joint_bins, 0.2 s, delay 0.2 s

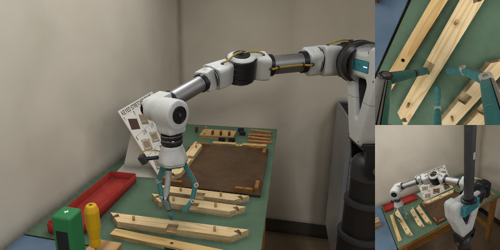R joints 90 -10 -111 43 -75 75 -31, 592 181 53, 0 0 -100, -15 -99 0, 44, tips 0 -28 199, 25 14 200, -24 14 199. Torso joints 413. Base. Camera 446 1044 556, 11 -96 -27, -99 -11 -2

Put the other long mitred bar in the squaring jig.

124 126 127 124 126 125 127 65 128 128 128 128 128 128 128 128 128 128 128 128 128
